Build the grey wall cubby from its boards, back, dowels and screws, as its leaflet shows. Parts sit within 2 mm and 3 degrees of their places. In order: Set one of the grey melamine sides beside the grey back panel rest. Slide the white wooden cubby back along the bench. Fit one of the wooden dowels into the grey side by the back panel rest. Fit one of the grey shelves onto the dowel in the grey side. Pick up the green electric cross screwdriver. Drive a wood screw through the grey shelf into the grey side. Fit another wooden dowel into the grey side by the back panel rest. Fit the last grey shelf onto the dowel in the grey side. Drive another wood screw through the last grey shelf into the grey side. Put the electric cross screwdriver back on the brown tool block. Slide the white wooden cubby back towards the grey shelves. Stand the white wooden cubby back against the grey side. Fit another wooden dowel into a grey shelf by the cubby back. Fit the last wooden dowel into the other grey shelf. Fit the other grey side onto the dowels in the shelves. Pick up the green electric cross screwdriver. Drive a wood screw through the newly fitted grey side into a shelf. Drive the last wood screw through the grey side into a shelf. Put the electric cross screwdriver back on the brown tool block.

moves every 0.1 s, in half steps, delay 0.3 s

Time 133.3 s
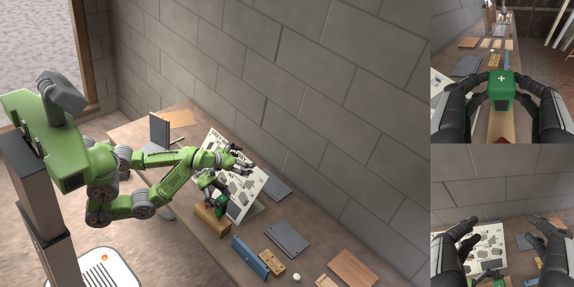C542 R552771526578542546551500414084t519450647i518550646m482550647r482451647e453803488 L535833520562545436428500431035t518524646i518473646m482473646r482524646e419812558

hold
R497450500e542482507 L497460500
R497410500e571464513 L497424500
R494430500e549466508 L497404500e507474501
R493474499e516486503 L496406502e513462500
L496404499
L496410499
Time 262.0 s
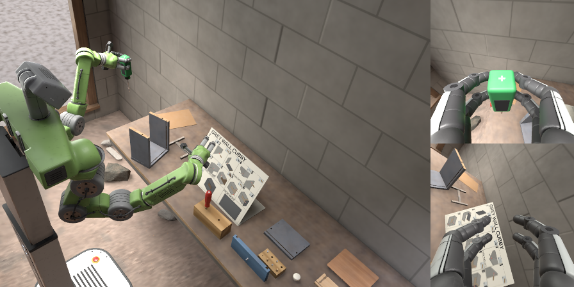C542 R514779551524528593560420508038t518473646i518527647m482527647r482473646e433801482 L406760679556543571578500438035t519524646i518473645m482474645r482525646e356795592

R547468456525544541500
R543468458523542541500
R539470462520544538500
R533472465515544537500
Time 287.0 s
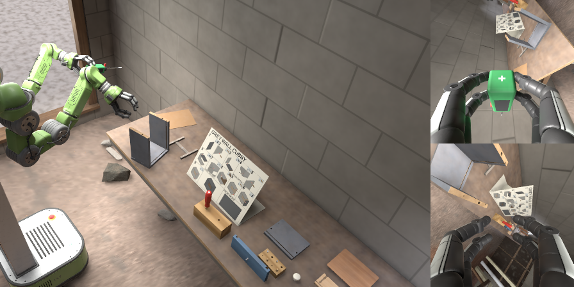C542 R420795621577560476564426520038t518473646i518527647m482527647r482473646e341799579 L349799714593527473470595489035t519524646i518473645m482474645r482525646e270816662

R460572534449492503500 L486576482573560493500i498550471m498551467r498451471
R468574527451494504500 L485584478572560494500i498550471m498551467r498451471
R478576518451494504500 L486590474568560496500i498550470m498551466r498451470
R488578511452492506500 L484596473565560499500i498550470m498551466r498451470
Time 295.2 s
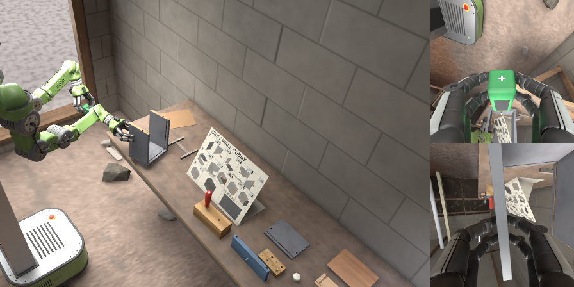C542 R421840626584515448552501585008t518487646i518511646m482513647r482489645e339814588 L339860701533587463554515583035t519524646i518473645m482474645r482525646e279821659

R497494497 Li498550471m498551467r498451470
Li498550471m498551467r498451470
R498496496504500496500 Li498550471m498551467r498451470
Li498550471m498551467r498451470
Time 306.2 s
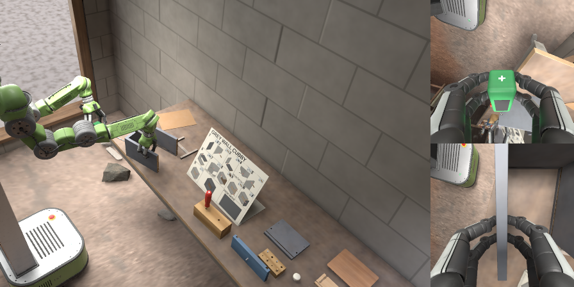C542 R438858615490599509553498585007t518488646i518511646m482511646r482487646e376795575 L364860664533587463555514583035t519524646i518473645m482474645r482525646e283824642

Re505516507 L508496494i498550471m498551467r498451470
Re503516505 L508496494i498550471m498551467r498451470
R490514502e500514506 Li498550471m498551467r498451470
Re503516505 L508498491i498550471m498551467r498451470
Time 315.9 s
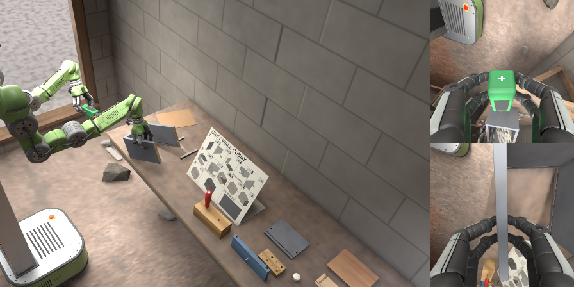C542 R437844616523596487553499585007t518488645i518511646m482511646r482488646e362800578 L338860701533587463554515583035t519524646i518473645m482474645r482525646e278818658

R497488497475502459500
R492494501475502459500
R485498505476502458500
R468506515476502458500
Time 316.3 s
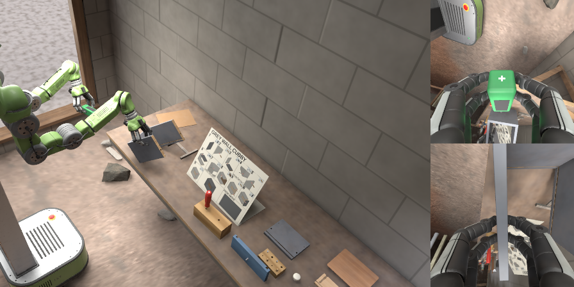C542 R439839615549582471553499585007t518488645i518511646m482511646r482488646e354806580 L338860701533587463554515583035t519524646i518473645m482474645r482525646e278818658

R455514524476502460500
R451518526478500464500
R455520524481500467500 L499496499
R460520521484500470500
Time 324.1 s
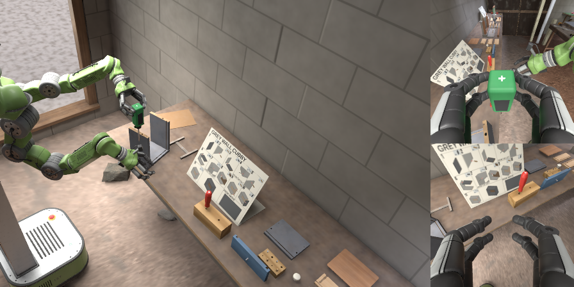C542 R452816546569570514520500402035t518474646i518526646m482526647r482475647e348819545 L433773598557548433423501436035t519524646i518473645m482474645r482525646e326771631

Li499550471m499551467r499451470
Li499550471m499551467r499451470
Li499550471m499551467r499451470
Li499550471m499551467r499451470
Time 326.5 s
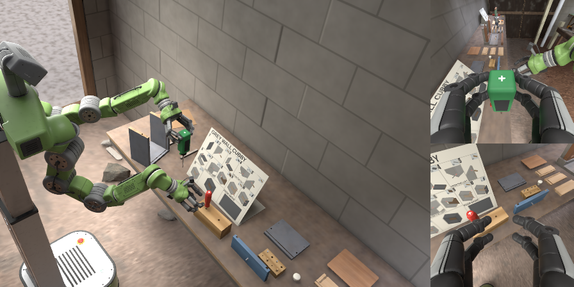C542 R511816504569571514520500402035t518474646i518526646m482526647r482475647e404819505 L492773556557548433423501436035t519524646i518473645m482474645r482525646e381771590

Li498550471m499551466r498451470 B511449500
Li498550471m499551466r498451470 B510453500
Li498550471m499551467r498451471 B509456500
Li498550471m498551467r498451471 B508461500
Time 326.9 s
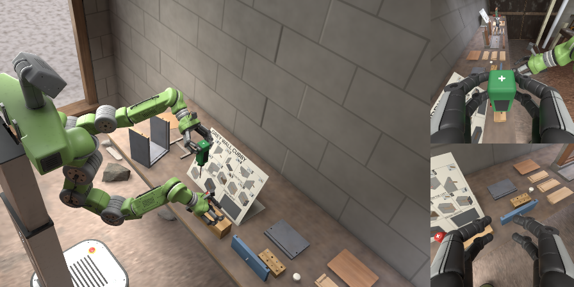C542 R531816489569571515520500402035t518474646i518526646m482526647r482475647e424819490 L512773541557548433423501436035t519524646i518473645m482474645r482525646e402771576

Li498550471m498551466r498451470 B507466500
Li498550471m498551466r498451470 B506471500
Li498550471m498551466r498451470 B505477500
Li498550471m498551466r498451470 B504483500
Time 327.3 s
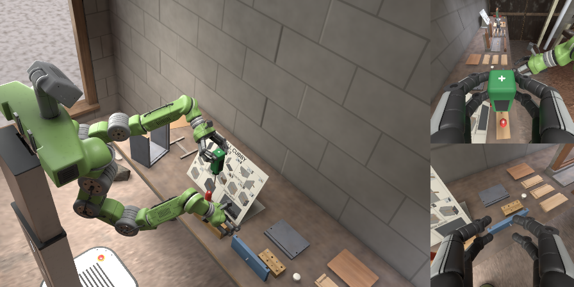C542 R546816478569571515520500402035t518474646i518526646m482526647r482475647e440819478 L527773530557548433423501436035t519524646i518473645m482474645r482525646e418771564

Li498550471m498551466r498451470 B503489500
Li498550471m498551466r498451470
Li498550471m498551466r498451470
Li498550471m498551466r498451470
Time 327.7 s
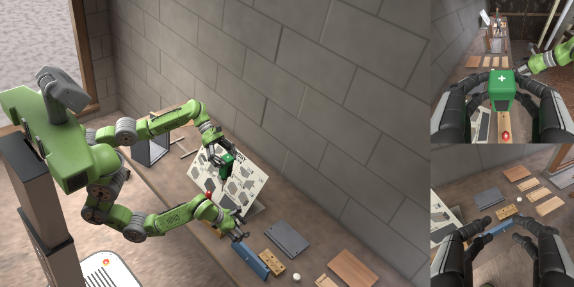C542 R554816472569571515520500402035t518474646i518526646m482526647r482475647e449819472 L535773524557548433423501436035t519524646i518473645m482474645r482525646e426771558

Li498550471m498551466r498451470
Li498550471m498551466r498451470
Li498550471m498551467r498451471
Li498550471m498551467r498451471
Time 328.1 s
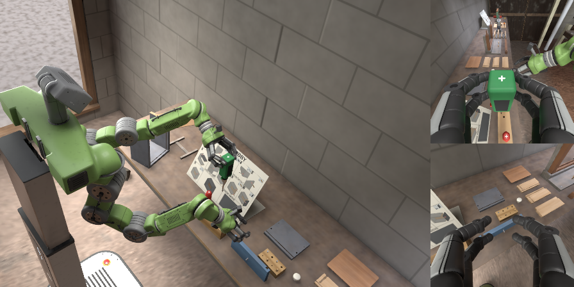C542 R554816472570570514520500402035t518474646i518526646m482526647r482475647e450819471 L535773524557548433423501436035t519524646i518473645m482474645r482525646e427771557

Li498550471m498551467r498451471
Li498550471m498551466r498451470
Li498550471m498551466r498451470
Re496490502 L494500500i498550471m498551467r498451471
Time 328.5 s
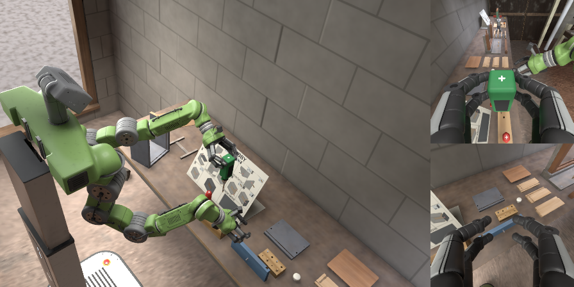C542 R554816472569571515520500402035t518474646i518526646m482526647r482475647e450819471 L536773524557548433423501436035t519524646i518473645m482474645r482525646e428771557

L497534495i498550471m498551467r498451471
L496576486500502500500i498550471m498551467r498451471
L496604483i498550471m498551466r498451470
L499600483499502499500i498550471m498551466r498451470
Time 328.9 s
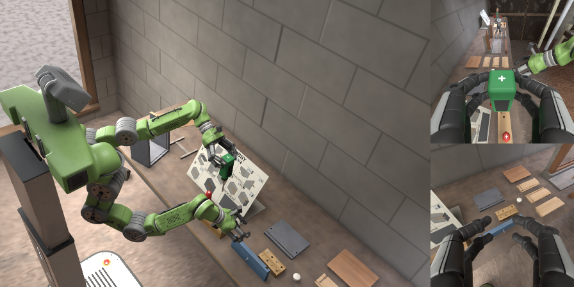C542 R554816472569571515520500402035t518474646i518526646m482526647r482475647e449818471 L535774524557548433423502436035t519524646i518473645m482474645r482525646e427771557

L498596485i498550471m498551467r498451471
L495586488499502499500i498550471m498551467r498451471
L494572492500502500500i498550471m498551467r498451471
L494556498i498550471m498551466r498451470
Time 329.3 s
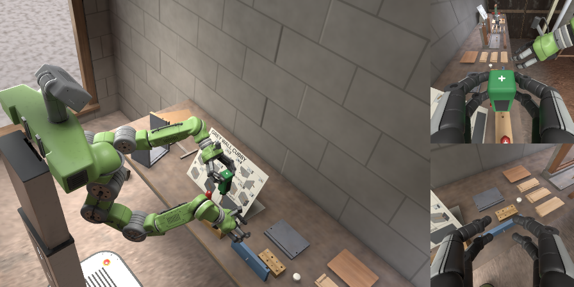C542 R554816472569571515520500402035t518474646i518526646m482526647r482475647e449818472 L536796520556548432422501437035t519524646i518473645m482474645r482525646e425781555

L496530502i498550471m498551466r498451470
L496510502i498550471m498551466r498451471
Li498550471m498551466r498451471
Li498550471m498551466r498451471
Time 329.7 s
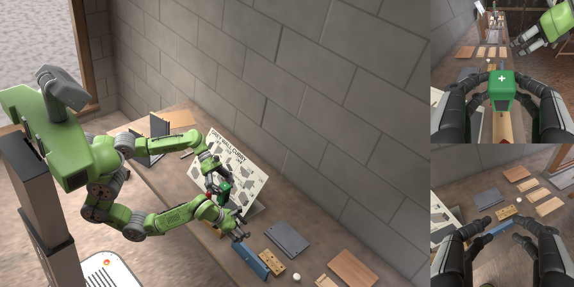C542 R554816472569571514520500402035t518474646i518526646m482526647r482475647e449818472 L535811519555548431422501438035t519524646i518473645m482474645r482525646e424789554

Li498550471m498551466r498451471
Li498550471m498551466r498451471
Li498550471m498551466r498451471
Li498550471m498551466r498451471
Li498550471m498551466r498451471
Li498550471m498551466r498451471
Li498550471m498551466r498451471
Li498550471m498551466r498451471
L494504500499500499500t500463481i498550471m498551466r498451471
L493516502i498550471m498551466r498451471
L492522503i498550471m498551466r498451471
L493520502499500499500i498550471m498551466r498451471
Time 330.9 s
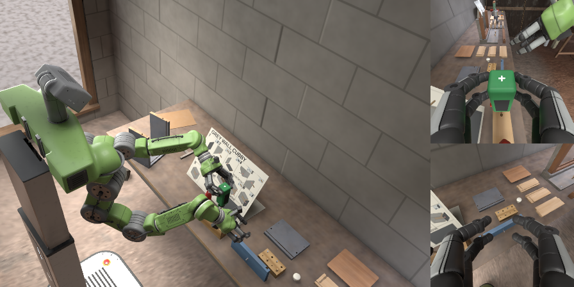C542 R554816472569571514520500402035t518474646i518526646m482526647r482475647e449818472 L536812519555548432422501438035t519524646i518473645m482474645r482525646e424790555

L496518502i498550471m498551466r498451471
L496516502i498550471m498551466r498451471
L496508502i498550471m498551466r498451471
Li498550471m498551466r498451471
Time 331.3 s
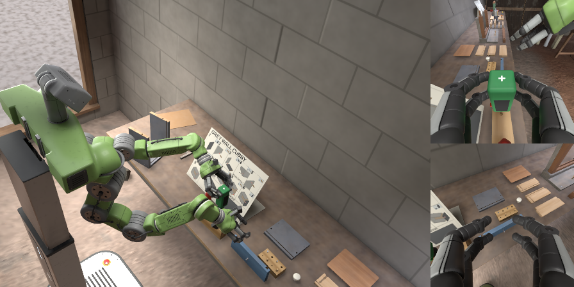C542 R554816472569571514520500402035t518474646i518526646m482526647r482475647e449818472 L535816519555547431422501438035t519524646i518473645m482474645r482525646e423792555

Li498550471m498551466r498451471
L496496499i498550471m498551466r498451471
Li498550471m498551466r498451471
Li498550471m498551466r498451471
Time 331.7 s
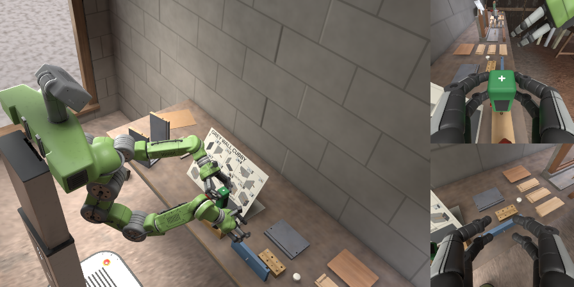C542 R554816472569571514520500402035t518474646i518526646m482526647r482475647e449818472 L535819519556546431422501438035t519524646i518473645m482474645r482525646e423794555

L496504502i498550471m498551466r498451471
L496528502i498550471m498551466r498451471
L497548500i498550471m498551466r498451471
L496550499i498550471m498551466r498451471
L494542500i498550471m498551466r498451471
L494532500i498550471m498551466r498451471
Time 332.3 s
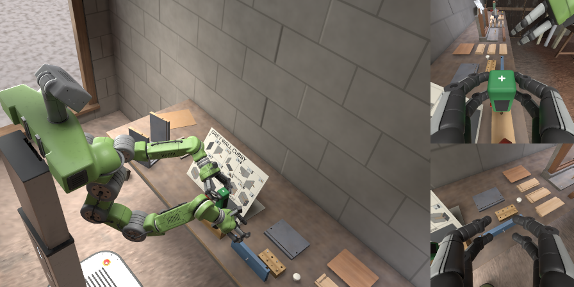C542 R554816472569571514520500402035t518474646i518526646m482526647r482475647e449818472 L535822519556546431422501438035t519524646i518473645m482474645r482525646e423795555

L496520502i498550471m498551466r498451471
L497506500i498550471m498551466r498451471
Li498550471m498551466r498451471
Li498550471m498551466r498451471
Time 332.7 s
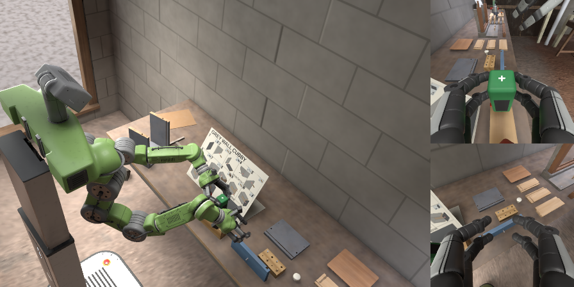C542 R554816472569571514520500402035t518474646i518526646m482526647r482475647e449818472 L535832519555546431422501438035t519524646i518473645m482474645r482525646e423798555

Li498550471m498551466r498451471
L496500499t500474490i499536485m499538482r499465485
Lt500494498i500509498m500510498r500491498
Lt500501500i500500501m500500501r500500501
L496500502t500501500i500499500m500499500r500501500
Lt500501500i500499500m500499500r500501500
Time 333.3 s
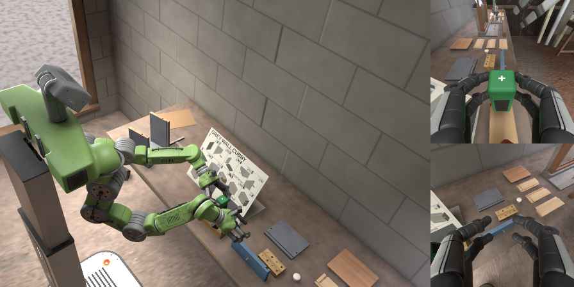C542 R554816472569571514520500402035t518474646i518526646m482526647r482475647e449818472 L535833519556546431422501438035t519524646i518473645m482474646r482525646e423798555

Lt500501499i500498499m500499499r500501499
Lt500507500i500494500m500494500r500507500
Lt500510500i500491500m500491500r500510500
Lt500508500i500494500r500507500
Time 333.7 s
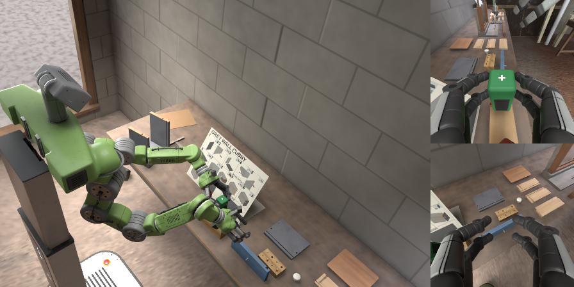C542 R554816472569570514520500402035t518474646i518526646m482526647r482475647e449818472 L535833519556546431422501438041t519527647i518471646m482471646r482528647e423798555

Lt500503500i500498500m500497500
hold
hold
R497458497 L483480517t499505500i500496500m500496500r500505500
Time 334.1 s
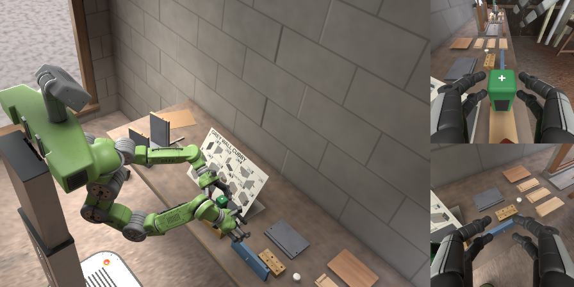C542 R554816472569571514520500402035t518474646i518526646m482526647r482475647e449818472 L535834519556546431422501438057t519536646i518463646m482464646r482536646e423798555

R497418497 L469460532t499508500i500493500m500493500r500507500
R496402499 L463442539i500493500
R496408499 L463432542r500504500
R496442499 L466420539i500498500
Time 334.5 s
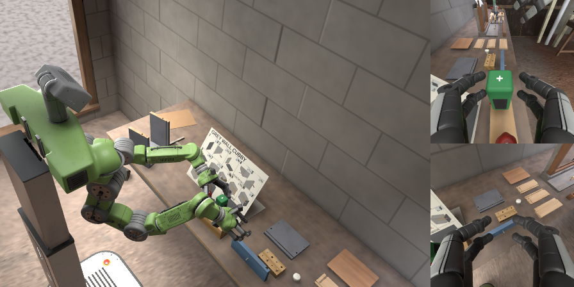C542 R554810472570570515520500402035t518474646i518526646m482526647r482475647e450816471 L533831522556546431422501437060t519538646i518462646m482462646r482538646e422799555

L468410536
R499498499 L477400523
L487402512
L495436503
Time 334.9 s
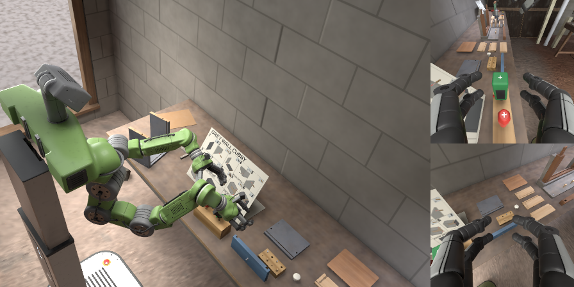C542 R554795471569571514520500402035t518474646i518526646m482526647r482475647e457806470 L526816530556546431422501437071t518544646i518457646m482457646r482543646e415798559

L497474500
L497496500500500500500
hold
hold
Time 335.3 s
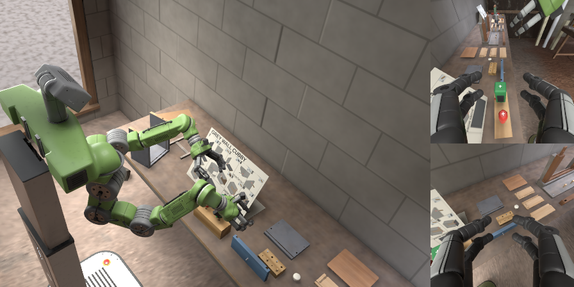C542 R554795471569571514520500402035t518474646i518526646m482526647r482475647e457806470 L524800533556546431422501437071t518544646i518457646m482457646r482543646e415791560

B502504500
B506510500
B510517500
L495498509 B514525500
B518532500
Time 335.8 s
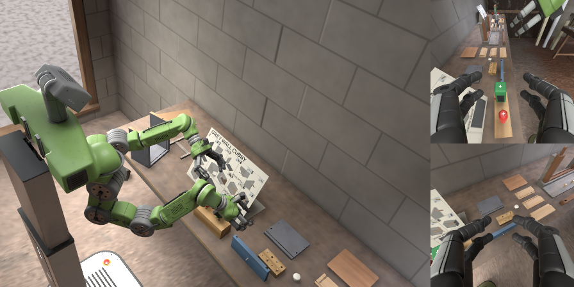C542 R554795471569571515520500402035t518474646i518526646m482526647r482475647e457806471 L524800533556547431422501437071t518544646i518457646m482457646r482543646e415791561

B522537499
B525543499
B527548500
B529552500
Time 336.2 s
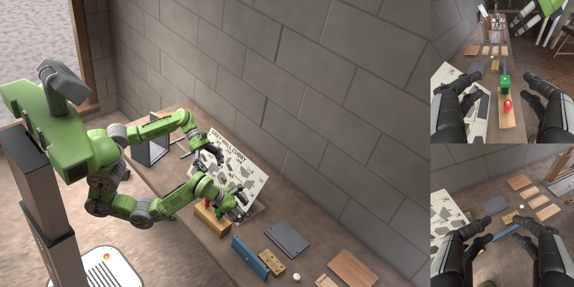C542 R551795483569571515520500402035t518474646i518526646m482526647r482475647e454806482 L521800544556547431422501437071t518544646i518457646m482457646r482543646e413791573

B531555500
B533558499
B535560499
B535561500
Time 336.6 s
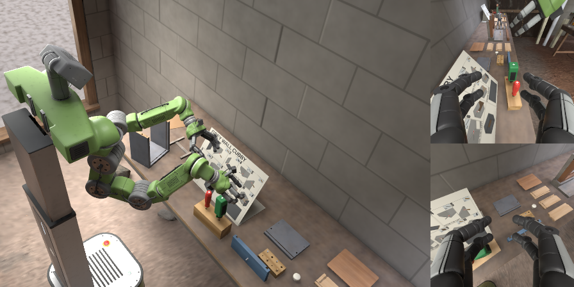C542 R547795506569571514520500402035t518474646i518526646m482526647r482475647e450806505 L516800567556547431422501437071t518544646i518457646m482457646r482543646e408791595

B535561500
B534560499
B534559499
B532556500
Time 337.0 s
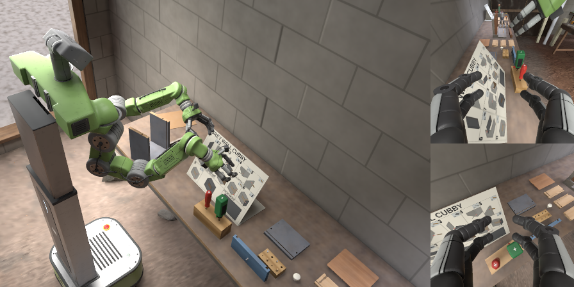C542 R540795535569571514520500402035t518474646i518526646m482526647r482475647e443806534 L510800597556546431422501438071t518544646i518457646m482457646r482543646e402791625

B530552500
B527548500
B525544500
R497498495500498500500 B522538499
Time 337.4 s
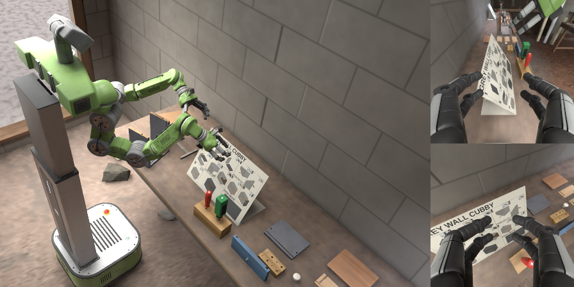C542 R534795564570570514520500402035t518474646i518526646m482526647r482475647e437806563 L504800626556546431422501438071t518544646i518457646m482457646r482543646e396791654

R497498497 B518531499
B514525500
B510518500
B506511500
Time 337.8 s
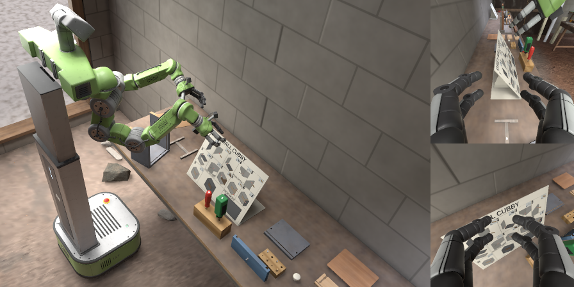C542 R529795586569571514520500402035t518474646i518526646m482526647r482475647e432806585 L499800648555546431422501438071t518544646i518457646m482457646r482543646e391791675

hold
hold
L499504502502498501500
L499528531503486508500
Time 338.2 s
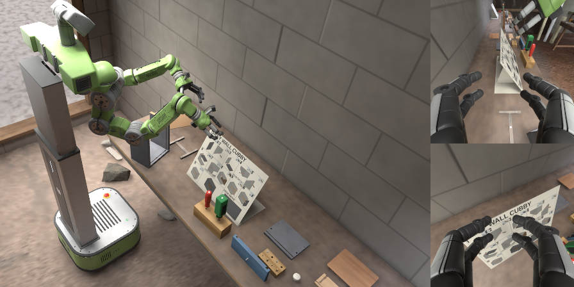C542 R527795596569571514521500402035t518474646i518526646m482526647r482475647e430806594 L497800657555546431422501438071t518544646i518457646m482457646r482543646e389791685

L500554567505472518500
L500572591507462522500
L501580596509458524500
L501586599509454524500
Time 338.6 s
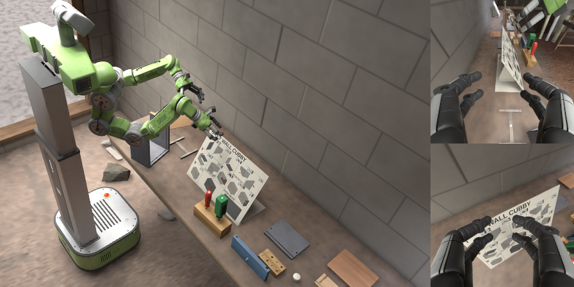C542 R527796594569571515521500402035t518474646i518526646m482526647r482475647e430806594 L498802659557549434424500435071t518544646i518457646m482457646r482543646e388791685

L502592600509448524500
L503596603510446522500
L503596606510444519500
L504594607509442514500
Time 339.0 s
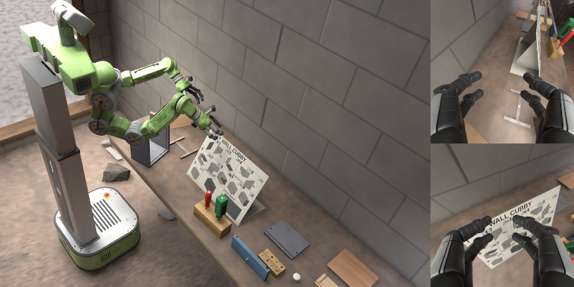C542 R527795595569571514521500402035t518474646i518526646m482526647r482475647e430806594 L498820680564562455448492415071t518544646i518457646m482457646r482543646e385795688

L503594606509444511500
L503590603509446508500
L504584596510448504500
L503578585510450501500
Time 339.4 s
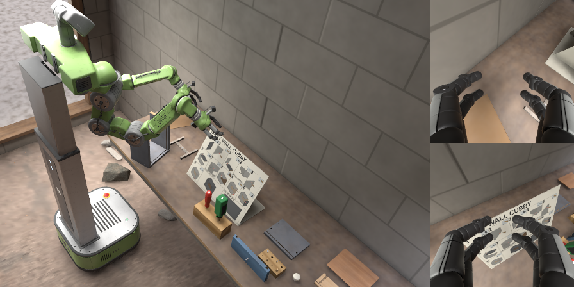C542 R527795595569571515521500402035t518474646i518526646m482526647r482475647e430806594 L500842704566574486488492401071t518544646i518457646m482457646r482543646e385799690

L503566572508458499500
L500536543507474498500
L498510514
hold
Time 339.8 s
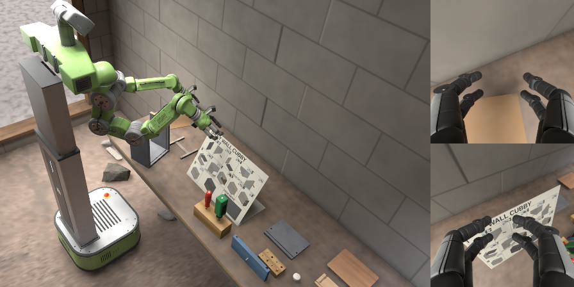C542 R527795595569571514521500402035t518474646i518526646m482526647r482475647e430806594 L501861726562577515526498403071t518544646i518457646m482457646r482543646e389801692

hold
hold
hold
hold
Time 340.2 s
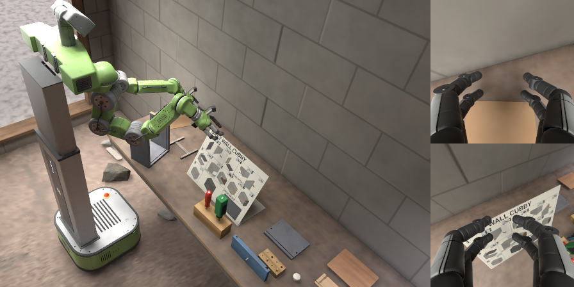C542 R527795595569571514521500402035t518474646i518526646m482526647r482475647e430806594 L501866732560576524537500407071t518544646i518457646m482457646r482543646e391802693

hold
hold
L495516503
L493534505
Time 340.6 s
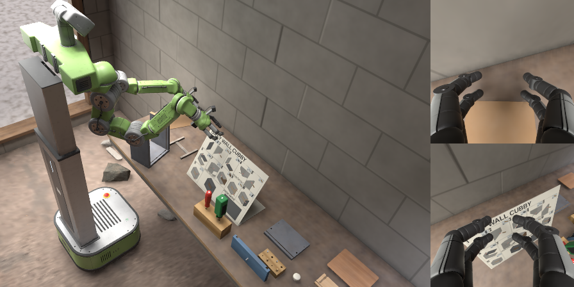C542 R527795595569571514521500402035t518474646i518526646m482526647r482475647e430806594 L501866732560576524537500407071t518544646i518457646m482457646r482543646e391802693

L495540506
L493538505500500500500
L493530502
L491524498
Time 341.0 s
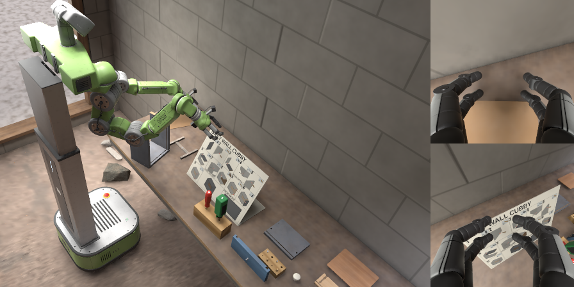C542 R527795595569571515521500402035t518474646i518526646m482526647r482475647e430806594 L501870732560576524537500407071t518544646i518457646m482457646r482543646e392802693

L478512492500498500500
L459508483499494502500
L443508474499490504500i500500501m500500501
L434508469499488504500
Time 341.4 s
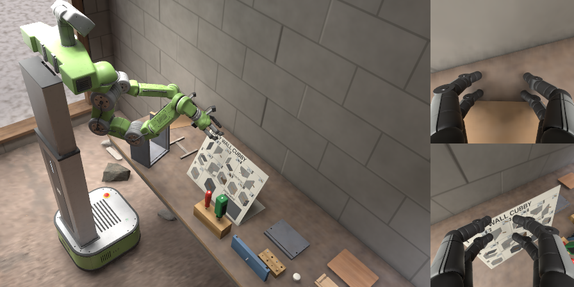C542 R527795595569571514521500402035t518474646i518526646m482526647r482475647e430806594 L500877733560576524537500407071t518544646i518457646m482457646r482543646e393804694

L430508468499486504500
L429508469497486503500r500501501
L430508471496486505500
L429508469496486505500
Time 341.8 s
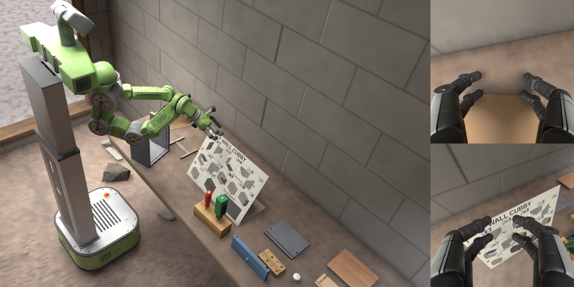C542 R527795595569571515521500402035t518474646i518526646m482526647r482475647e430806594 L490877728558577527543500410071t518544646i518456647m482456647r482543646e382810689

L429508469498486506500
L427508471498486506500
L427508471496484505500r500499500
L429508469496486505500
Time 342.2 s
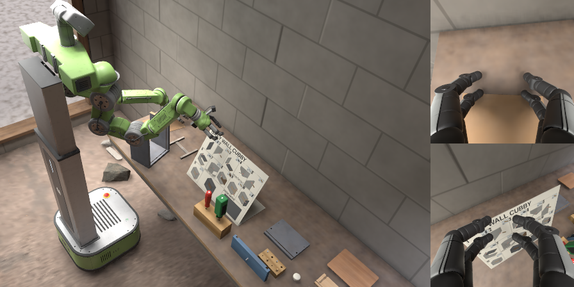C542 R527795595569571515521500402035t518474646i518526646m482526647r482475647e431806594 L476877722553578532551500414071t518544646i518457647m482457647r482544647e369814683

L430508471498486506500m500499500
L430508471498486506500
L432508472496486505500
L433508473496488505500
